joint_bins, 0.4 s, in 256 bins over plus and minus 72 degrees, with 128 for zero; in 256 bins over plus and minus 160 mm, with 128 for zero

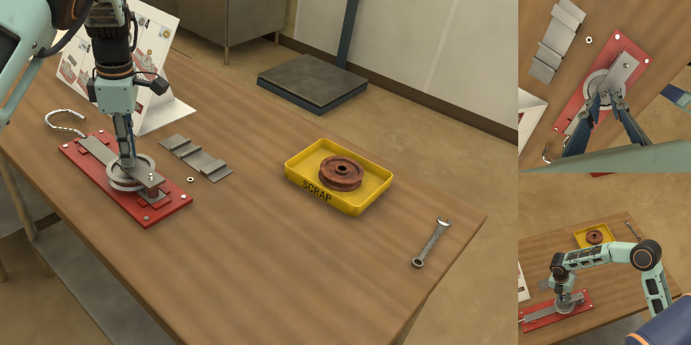R joints 3 41 49 97 -35 59 -83, 466 266 84, -1 0 -100, -63 -77 0, 22. Torso joints 374. Base. Camera 129 -385 619, 58 51 -63, 69 -72 6

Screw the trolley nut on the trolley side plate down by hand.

135 135 141 128 116 134 67 0 128 128 128 128
